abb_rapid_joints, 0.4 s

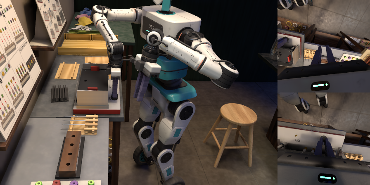R joints 98 -1 -106 91 97 -74 112, 379 69 64, 1 0 -100, 39 92 0, 11. L joints 74 77 -53 123 90 -102 44, 396 349 213, 21 0 -98, 0 100 0, 19. Torso joints 395. Base. Camera 881 1189 806, -43 -75 -51, -88 46 7
T_ROB_R: MoveAbsJ [97.5,-0.6,-106.4,91.1,97.3,-73.5,112.4], vmax, fine, tool0;
T_ROB_R: g_MoveTo 10.8;
T_ROB_L: MoveAbsJ [74.5,76.7,-52.9,122.8,90.2,-101.8,44.0], vmax, fine, tool0;
T_ROB_L: g_MoveTo 19.2;
Set_torso [394.7];
Set_base [0.0,0.0,0.0];

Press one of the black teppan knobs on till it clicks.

T_ROB_R: MoveAbsJ [97.9,-0.1,-105.8,91.7,97.7,-74.0,112.5], vmax, fine, tool0;
T_ROB_R: g_MoveTo 0.0;
T_ROB_L: MoveAbsJ [74.7,76.6,-52.8,122.7,90.4,-102.1,44.0], vmax, fine, tool0;
Set_torso [393.7];
Set_base [0.0,0.1,0.0];
